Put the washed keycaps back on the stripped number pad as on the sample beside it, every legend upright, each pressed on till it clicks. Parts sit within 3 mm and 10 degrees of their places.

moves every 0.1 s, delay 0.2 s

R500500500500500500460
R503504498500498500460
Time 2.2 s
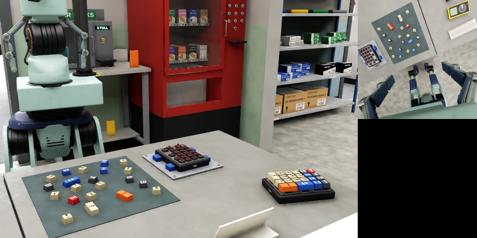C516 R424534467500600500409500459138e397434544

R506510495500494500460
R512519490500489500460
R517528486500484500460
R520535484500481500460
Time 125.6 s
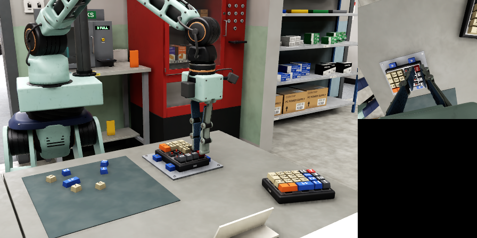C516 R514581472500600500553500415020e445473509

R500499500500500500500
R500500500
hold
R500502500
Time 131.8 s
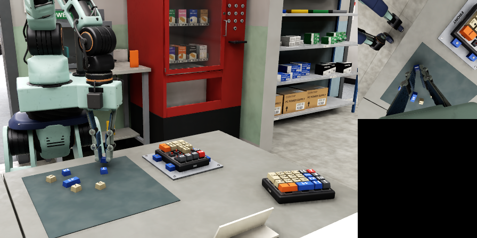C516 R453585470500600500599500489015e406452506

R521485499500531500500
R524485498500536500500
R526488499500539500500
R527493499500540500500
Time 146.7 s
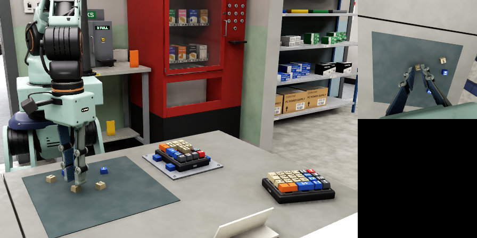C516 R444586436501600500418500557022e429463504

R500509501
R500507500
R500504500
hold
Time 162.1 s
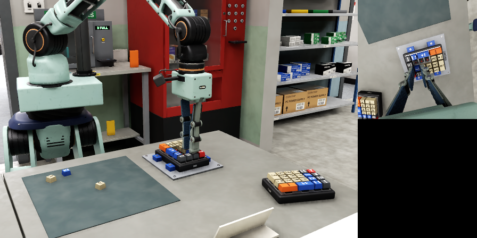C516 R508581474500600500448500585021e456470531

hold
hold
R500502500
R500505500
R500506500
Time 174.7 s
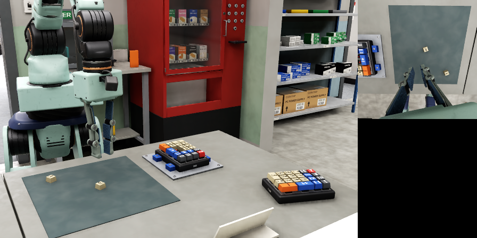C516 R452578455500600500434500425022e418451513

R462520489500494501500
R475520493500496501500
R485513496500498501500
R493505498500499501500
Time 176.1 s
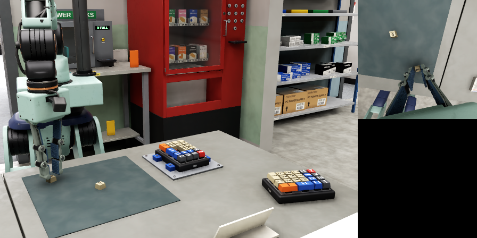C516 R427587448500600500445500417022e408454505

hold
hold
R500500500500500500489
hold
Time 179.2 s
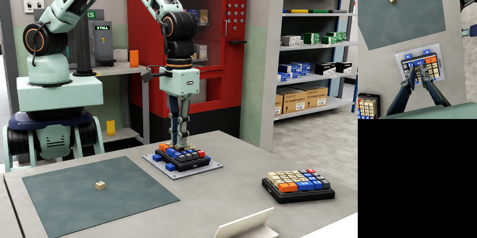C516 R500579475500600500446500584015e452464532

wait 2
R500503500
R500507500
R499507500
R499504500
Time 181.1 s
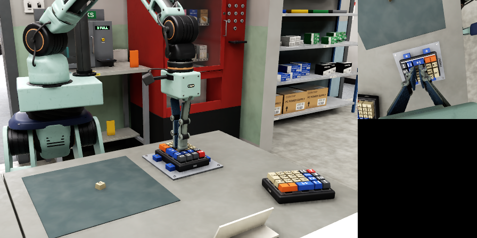C516 R501580475500600500447500584005e453465532

R500502500
R500504500
R500505500
R500506500
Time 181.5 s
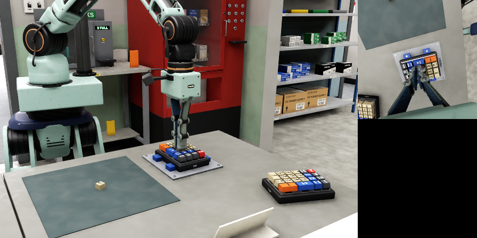C516 R501581475500600500447500585003e453465532

R500508500
R500510500
R501510499500500501497
R501508499
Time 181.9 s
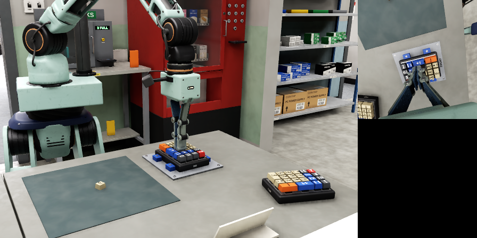C516 R501582475501600500447501585000e453465532

R501505499500500500500
R501502499
R501501499
hold
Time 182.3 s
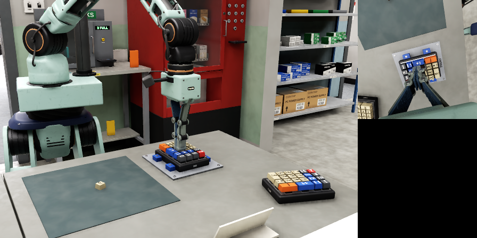C516 R501582476500600500447500585000e454466532

R501501499500500500507
hold
hold
R499502501
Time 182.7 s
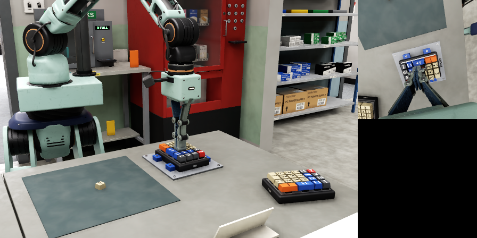C516 R501582475500600500447500585000e453466532

hold
R500500500500500500497
hold
hold
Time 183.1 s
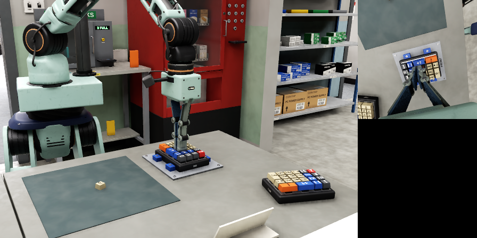C516 R501582475500600500447500585003e453466532

R500500500500500500507
hold
R500500500500500500508
R500497500
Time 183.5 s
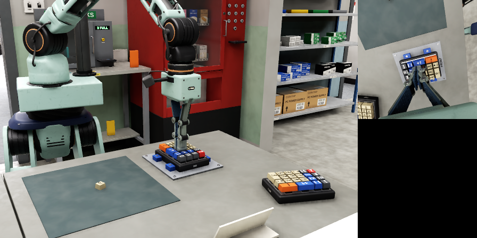C516 R501582475500600500447500585003e453466532

R500492500500500500515
R495491496500499500500
R488494491500497500500
R479497483500495500500
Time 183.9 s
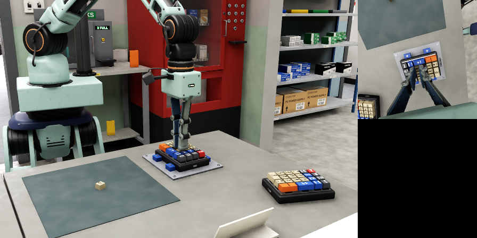C516 R501580475500600500446500584018e453465532

R471497477500493500500
R464498473500492501500
R461499470500491501500
R461500469500491500500
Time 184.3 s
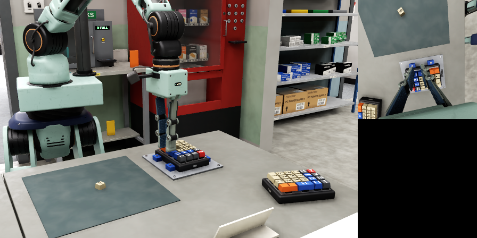C516 R491578467500600500439500580022e449462528

R460500468500491500500
R459502469500491500500
R460505469500491500500
R465511473500491501500
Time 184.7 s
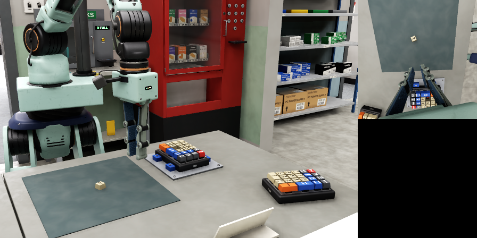C516 R473578453500600500429500570022e441461520

R471517478500493501500
R480517484499495500500
R488512490499497500500
R494506496
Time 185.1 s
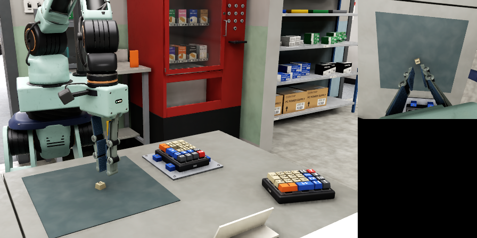C516 R459583441500600500421500561022e435463510

hold
hold
hold
hold
R499504500
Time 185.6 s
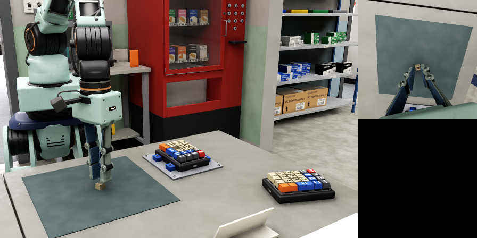C516 R457586440500600500420500560022e434465507

R498508500
R498508500
R499506500
R500504500
hold
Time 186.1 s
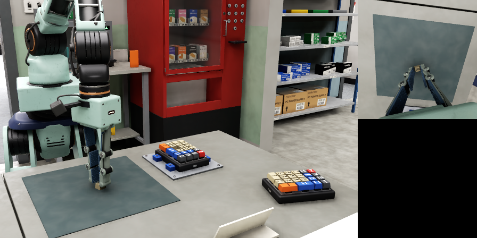C516 R457588440500600500420500560022e435466507

R500501500
R500500500500500500489
hold
hold
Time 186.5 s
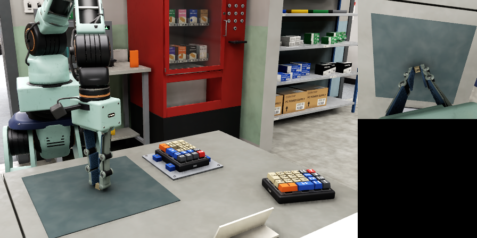C516 R457589440500600500420500560022e435467506

hold
hold
hold
R500494500
R501488500500499500500
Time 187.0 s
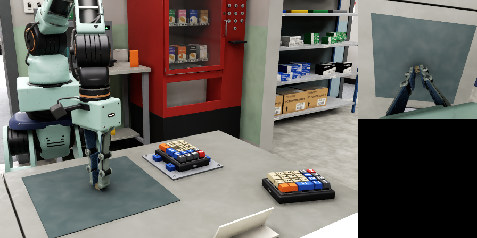C516 R457589440500600500420500560015e435467506

R504486504500493500500
R508487508500484500500
R514485513501474500500
R519483518501465501500
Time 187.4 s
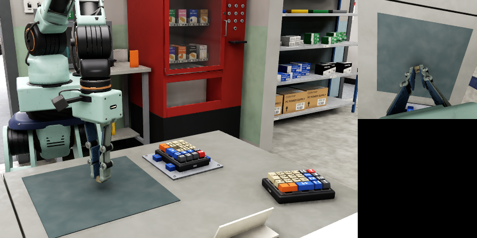C516 R458585441500600500416500553015e434464508

R522486520500460501500
R524490522501457500500
R524495522501456500500
R523498522501456500500
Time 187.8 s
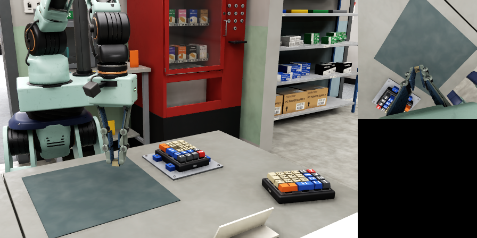C516 R466578449500600499400500501015e432459512

R523500522501456500500
R524501522500456500500
R524501522500455500500
R524500522501455500500
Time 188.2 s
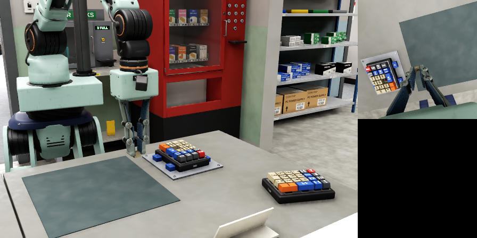C516 R476577459500600500421500438015e431457514

R524500522501455500500
R524501522500456500500
R524502522500455499500
R523503521501457499500e506504500
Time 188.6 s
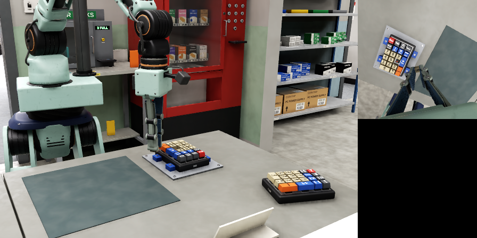C516 R487577468500600500479500402015e431457514

R520504518501463500500e507505500
R516503515500470500500e505504499
R510502510500480500500e502503498
R506502506500489500500
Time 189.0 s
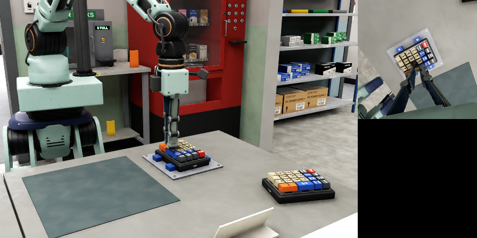C516 R496578477500600500538500408015e434459514

R503501502500495499500
hold
R499500500500500500500
hold
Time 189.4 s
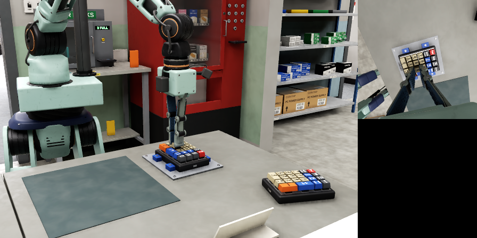C516 R499579479501600500553500415015e434460513

R500500500
hold
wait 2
R501502500
R502504499
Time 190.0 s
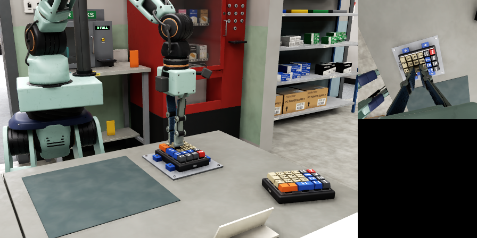C516 R499579479500600500552500415015e434460513

R501505499
R500504500
hold
R500501500500500500510
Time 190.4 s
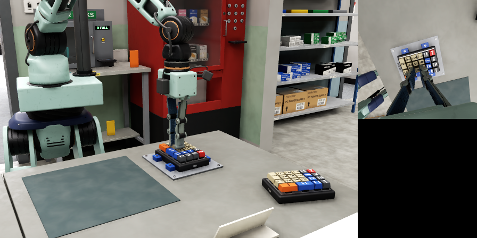C516 R499580479500600500552500415015e435461513

R500501500500500500506
R500500500
hold
hold
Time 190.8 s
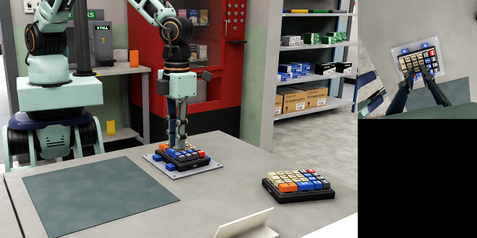C516 R499581479500600500552500415021e435461513

hold
R500499500
R499497500500500500486
hold
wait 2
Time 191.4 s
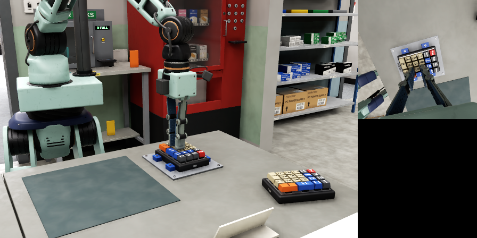C516 R499580479500600500552500415021e435461513

hold
hold
hold
hold
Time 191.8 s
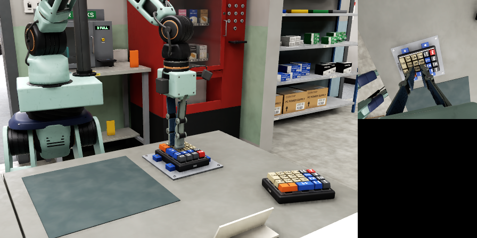C516 R499580479500600500552500415016e435461513

hold
R500502499
R500504499
R500505500
